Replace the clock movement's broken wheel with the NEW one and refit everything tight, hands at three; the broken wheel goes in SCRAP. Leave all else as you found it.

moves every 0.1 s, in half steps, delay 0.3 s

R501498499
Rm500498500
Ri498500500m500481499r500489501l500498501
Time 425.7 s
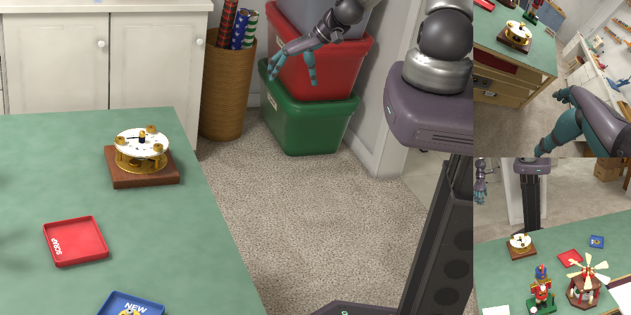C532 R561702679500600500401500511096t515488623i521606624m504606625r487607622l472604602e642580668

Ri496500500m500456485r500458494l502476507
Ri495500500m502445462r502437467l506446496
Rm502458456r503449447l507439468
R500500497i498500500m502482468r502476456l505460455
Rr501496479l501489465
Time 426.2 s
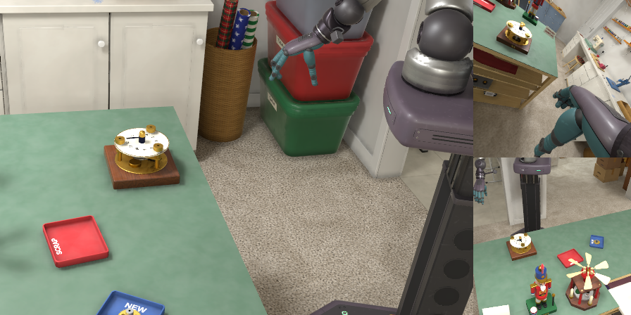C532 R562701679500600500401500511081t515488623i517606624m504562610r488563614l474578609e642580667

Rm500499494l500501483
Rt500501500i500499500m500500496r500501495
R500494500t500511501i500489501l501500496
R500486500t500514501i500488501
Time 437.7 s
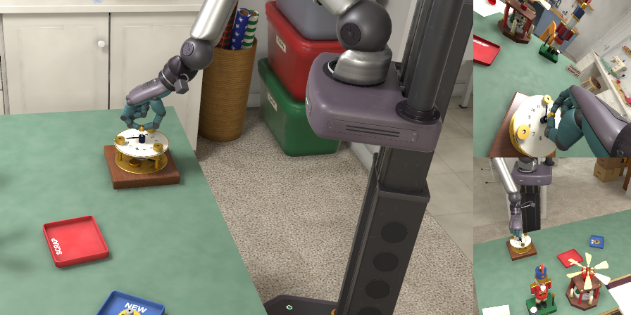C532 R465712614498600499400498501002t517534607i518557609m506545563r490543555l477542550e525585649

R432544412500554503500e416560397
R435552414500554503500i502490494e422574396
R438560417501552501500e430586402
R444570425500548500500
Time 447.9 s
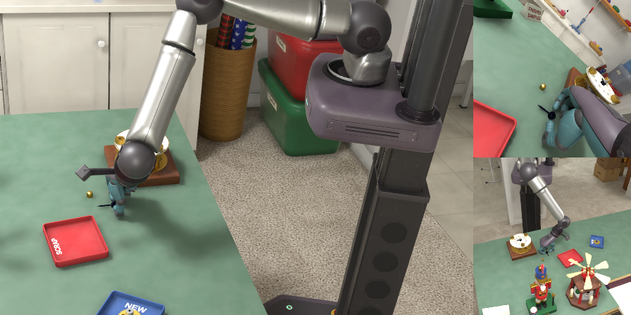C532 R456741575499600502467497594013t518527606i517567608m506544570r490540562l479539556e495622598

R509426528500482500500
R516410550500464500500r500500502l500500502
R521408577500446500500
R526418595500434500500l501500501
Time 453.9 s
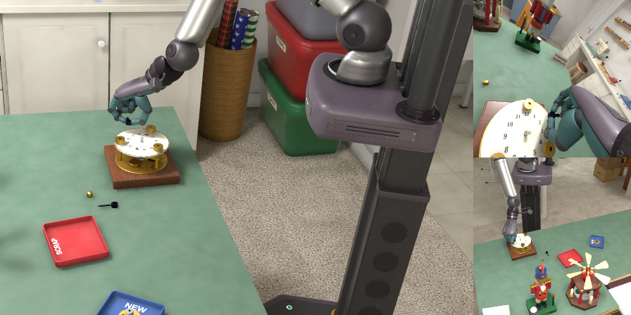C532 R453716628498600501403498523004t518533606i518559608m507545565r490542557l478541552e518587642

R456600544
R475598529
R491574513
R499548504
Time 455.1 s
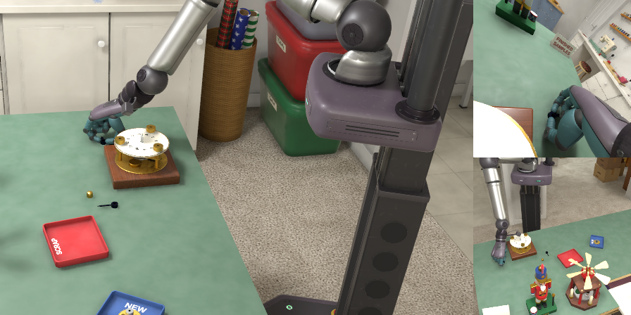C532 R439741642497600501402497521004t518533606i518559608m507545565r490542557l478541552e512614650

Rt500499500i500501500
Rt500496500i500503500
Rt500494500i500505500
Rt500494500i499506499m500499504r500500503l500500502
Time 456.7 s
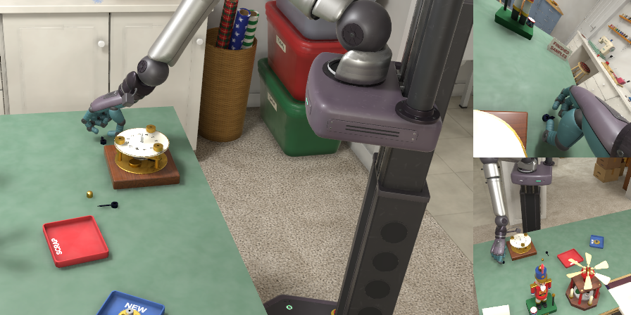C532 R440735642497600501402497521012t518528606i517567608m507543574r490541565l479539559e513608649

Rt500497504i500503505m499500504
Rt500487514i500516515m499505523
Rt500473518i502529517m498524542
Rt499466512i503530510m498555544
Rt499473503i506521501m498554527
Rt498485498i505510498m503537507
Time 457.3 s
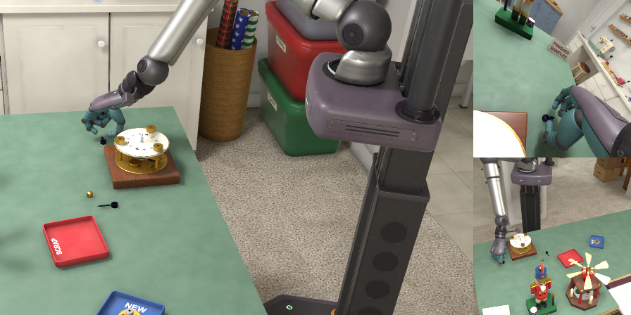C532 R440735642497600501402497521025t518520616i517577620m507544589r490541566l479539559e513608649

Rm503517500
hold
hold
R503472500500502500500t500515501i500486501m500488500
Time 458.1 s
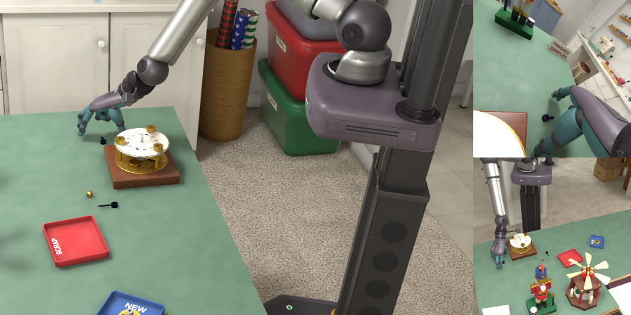C532 R440734642497600501402497521096t516491624i523602625m506604626r490541566l479539559e513607649

R519416482500572500500t500513500i500490500m500488500e481414336
R518434484500574500500t500511500i500488500m500488500e487442362
R519442482500586500500t500509500i500489500m500488500e497464418
R526448478501600499500t500502500i500494500m500493500e503482462
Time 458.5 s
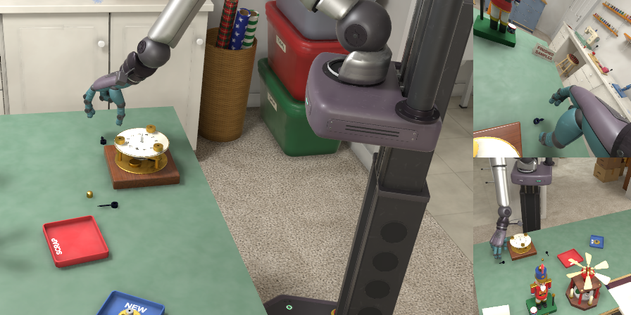C532 R442716640497600501412497548055t515513624i523581626m506585625r490541566l479539559e511586627

R535458475498610496500t500502500i500497500m500494500e497498480
R537466472498614496500t500502499i500497499m500498499
R536474471497616497500t501516497i500491498m500492498r500500499l500501499
R533480471497618497500t500504499i500497499m500497499r500499500l500501500
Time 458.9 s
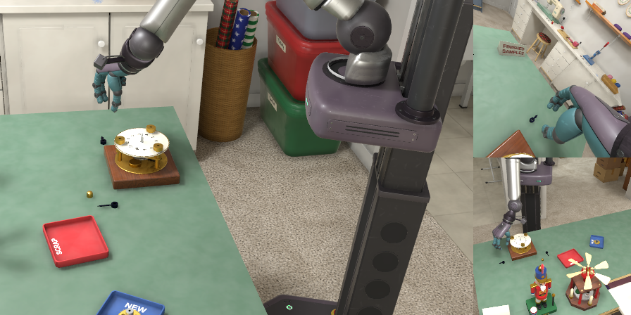C532 R444706637497600502448496585035t515522625i523570626m506573626r490541566l479539559e511581616

R533486471497618497500t501514497i499494499m500492498r500500498l500501499
R530488471497616497500t500493501i500505501m500503501r500500501l500500501
R532492472499616499500
R532494472499616499500t499491502
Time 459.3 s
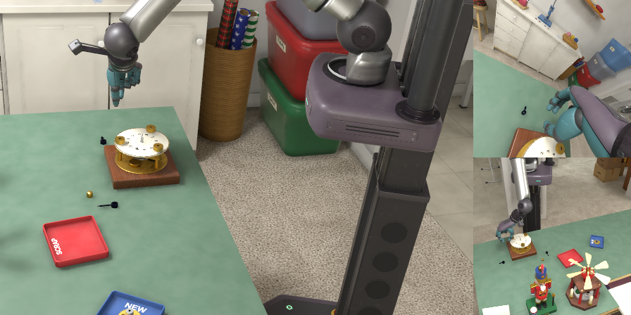C532 R450701632499600502513498599020t515530623i523565624m506567624r490540565l479539559e508585613

R532498475499616499500e481556540
R530500474499616499500e491562574
R530502476499618499500e503562599
R532502478497618500500e514562617
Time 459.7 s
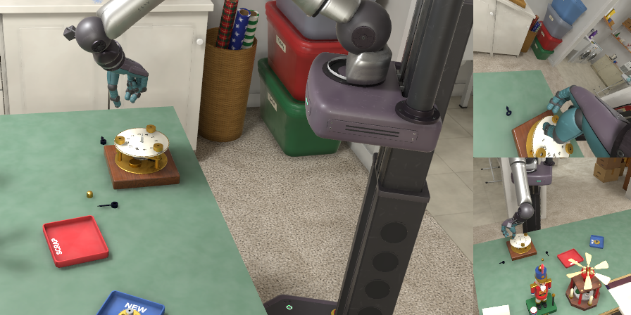C532 R455700627500600501573499568029t515525624i523569625m506569625r490540566l479539559e504593615

R532504478497618500500e529556624
R533506476497616500500e544556632
R533508476499616499500e561554634
R532508475499618499500e574556635
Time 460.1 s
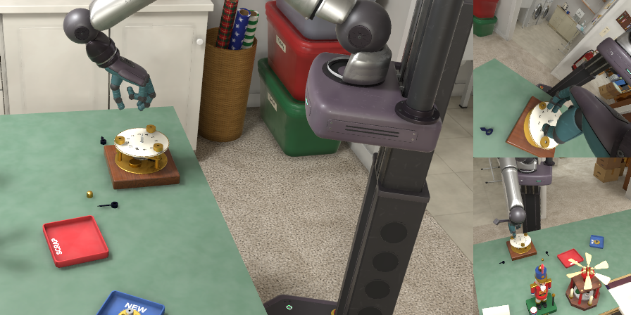C532 R460700622500600500600500507030t515524624i523569625m506569625r490540566l479539560e506603633

R532510475500618500500e589556633
R530510474499618501500e603562630
R530512474499618501500e611548615
R529512472497618503500e606520591
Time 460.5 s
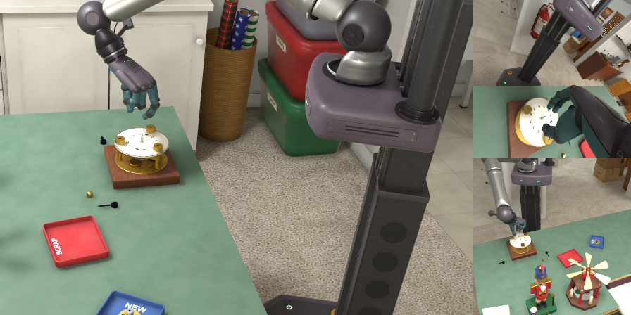C532 R465702618500600500582500442030t515524624i523569625m506569625r490540566l479539560e517611655

R529514472499618501500e606500574
R529514472499618501500e595484556
R529516472497618500500e579458536
R529516472499616501500
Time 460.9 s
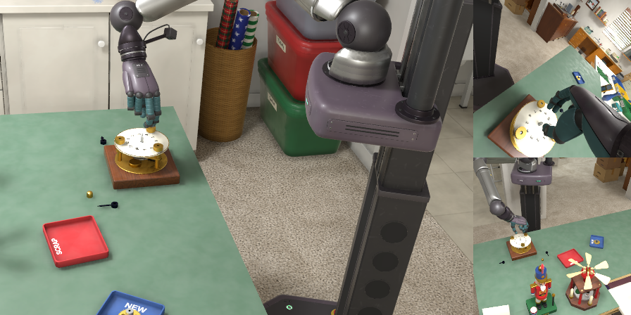C532 R470704614500600501527501404030t515524624i523569625m506569625r490540566l479539560e534616672

R529518472499608501500
R526516475499596501500
R518510484497566503500
R510504493499536501500
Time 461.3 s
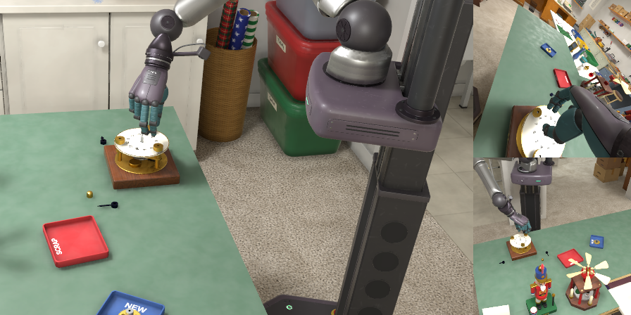C532 R474707610500600501467501406030t515524624i523569625m506569625r490540566l479539560e543609676

hold
hold
hold
R503498500
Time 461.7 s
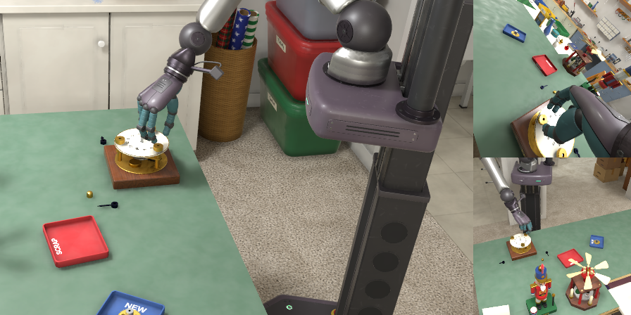C532 R477709606500600500430500429030t515524624i523569625m506569625r490540566l479539560e539592666

hold
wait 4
R501516499
R501532499
R501540499
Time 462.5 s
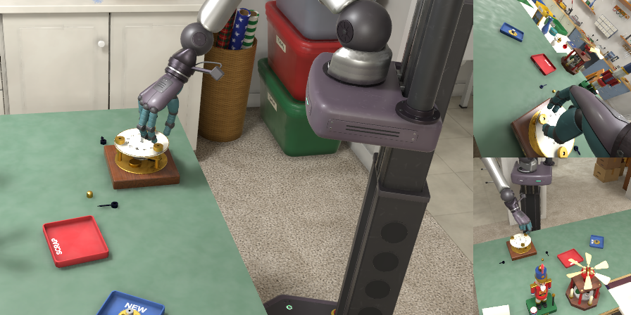C532 R477709606500600500429500430030t515524624i523569625m506569625r490540566l479539560e539591666

R501534501t500505500i500496500m500495500
R501522501
Rt500505500i500496500m500495500
Rt500504500i500496500m500495500
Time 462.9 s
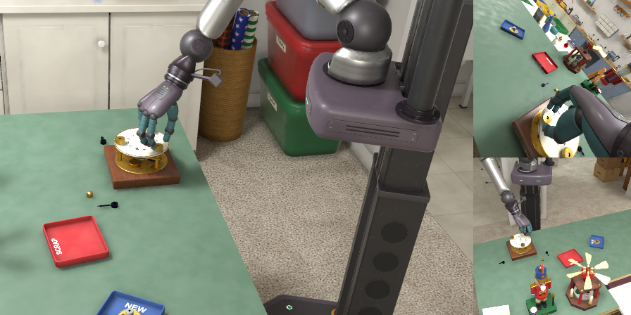C532 R477715606500600500429500430028t515525624i523568625m506569625r490540566l479539560e536595666

R501500499t500504500i500496500m500495500
Ri500496500m499500500
Rt500499500m500501500
Rt501511497i500496499m500494498r500500499l500500499
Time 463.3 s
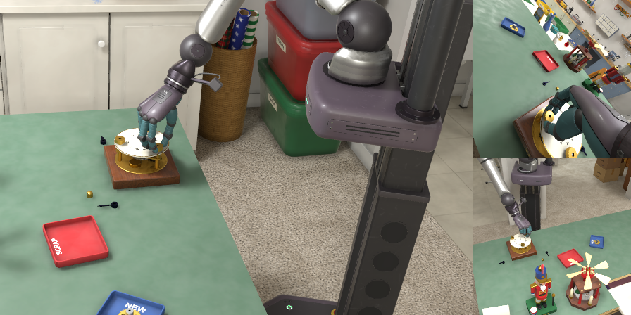C532 R477716607500600500429500430017t515530625i523563625m506563626r490540566l479539560e535596666

Rt502520493i499491497m500489496r500500497l501500497
Rt501514496i499494498m500492497
R501498499500492500500t501516495i499493498m500492497r500500497
R503500497500458500500t502519493i498492497m500491496r499500497l500500498
R501500499501418501500t502521493i498491497m499490496l500500498e555628579
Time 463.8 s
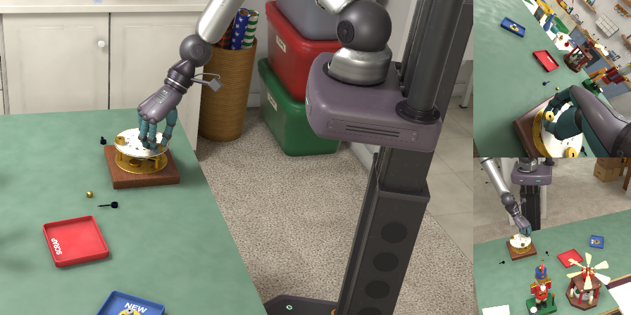C532 R477716607500600500429500430014t515532624i524561625m506562625r491540564l479539557e535596666

R501498501501386501500t503523492r500500497l500500498
R500498503499370501500t503525490i499490496m499488495r500501497l501501498
R499498501499362499500t503528488i498488495m500487494l501501498
R500498500499360499500t503528488i498486495m500486494r500501497l500501498
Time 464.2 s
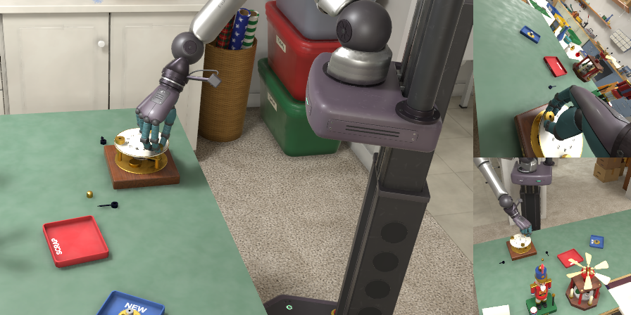C532 R477716607500600501459501409013t515532624i523561625m505561625r490540561l479539555e542612676

R500498497500360500500l500500498
R500498497500360500500r500501498l500501498
R501498499501360499500
R501498499501360499500
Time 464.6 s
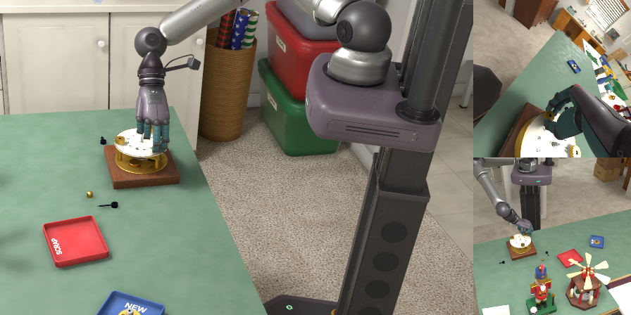C532 R476716607499600500538500407012t516534624i524561625m505561625r490541557l479541552e532628672

R503498497503360500500t502527488r499501499l500501500
R501498499503360500500
R501498499503362500500
R501498499503362500500
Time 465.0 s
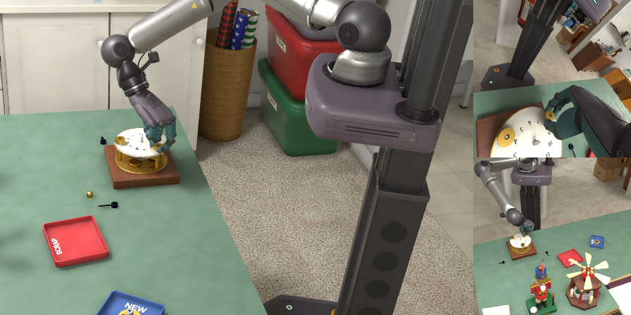C532 R476716606499600499594501465012t516534624i524561625m505561625r490542556l479542551e516628657

R501498499501362499500t501522491i497489496m500490495r500501500
R503498500501362499500t501520492i497490496
R503498500501362499500t502523491i497488496m500489495e489458473
R503498500501362501500t502526489i498487495m500488494
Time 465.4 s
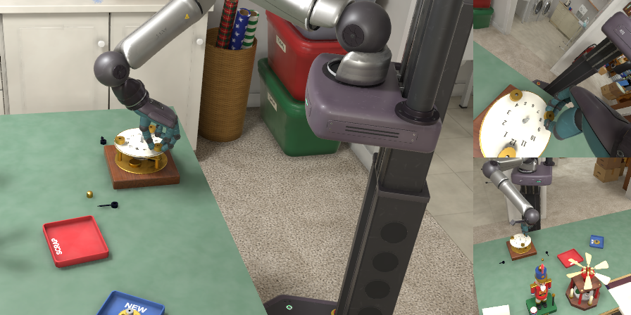C532 R476716606499600500593501536012t516534624i524561625m505561625r490543556l478542551e509625648

R503498500501362501500t503528488i498486495m500487494
R503498500501362501500e514446505
R501498501500362500500
R501498501500364500500
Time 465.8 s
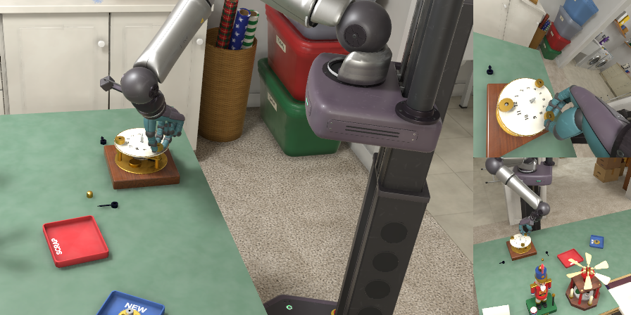C532 R476716606500600500537500593012t515534624i524561625m505561625r490543556l478542551e506618642

R501498501500362500500e545440540
R501498501501362501500
R501498501501362501500e565446556
R501498501500362503500
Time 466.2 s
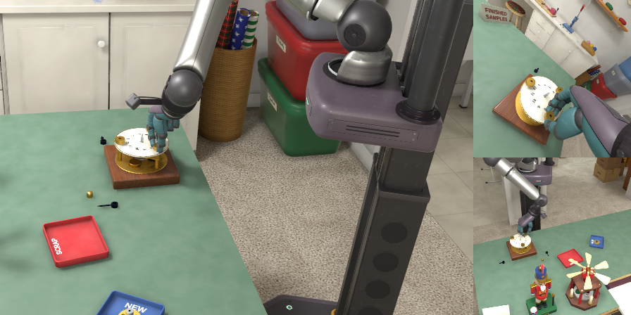C532 R477716606500600500457500590012t515533624i524561625m505561625r490543556l478542551e510608644

R500498500499364501500e578456560
R499498501499362501500
R499498501500362500500
R499498501500362500500
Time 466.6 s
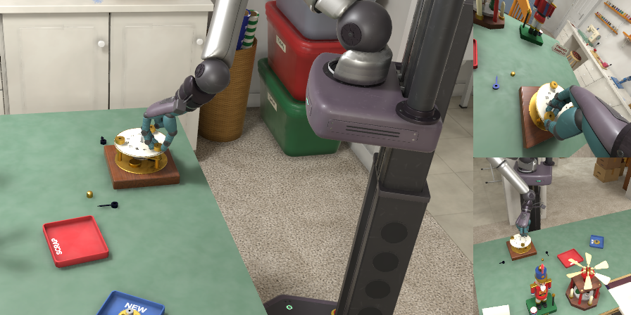C532 R477716606500600500405500530012t515533624i524560625m505561625r490543556l478542551e520598653

R499498501500362500500
R499500501499362501500t502524490i498489496m501489495
R499500501499362501500t501511497i499495498m501495498e502556532
R499500501500366500500t500499500i500501500m500501500
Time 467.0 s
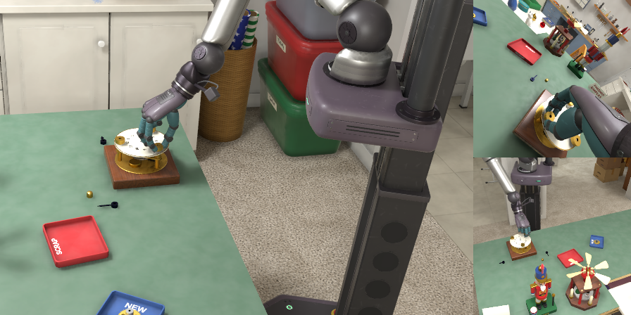C532 R477716606500600501418500442012t515533624i524560625m505560625r490543556l478542551e533593662

R499498501499400499500t500497500i500503500m499503500
R500500500499444499500t500496500i500504500m499504500
Rt500493500i500507500m500507500r500498503l501498502
Ri500506500m501506500r500499503l500499503
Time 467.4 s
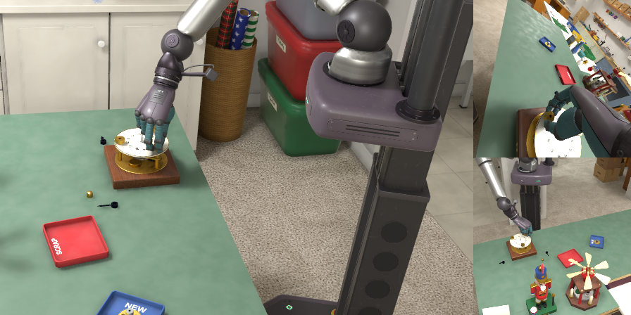C532 R477716607499600501475501403015t514531624i524562625m505562625r490543556l478542551e533599666

Rt501496500i500503500m501503500r500498506l501498505
Rt501499500m501501500r500500504l500499503
Rr500499503
Rr500500502l500500502
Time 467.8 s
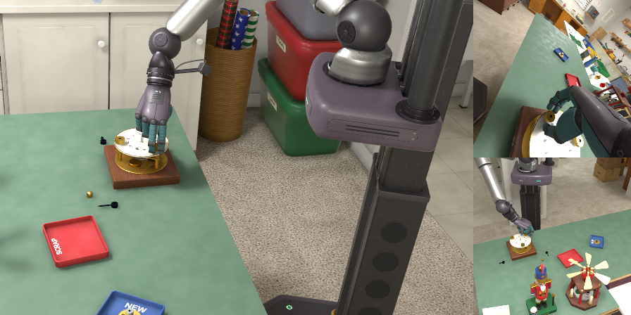C532 R477716607500600500491500400029t515524624i524569625m505569625r490542560l478541554e531603665

R500498497r500500502
Rr500500502
Rr500500502l500500502
hold
hold
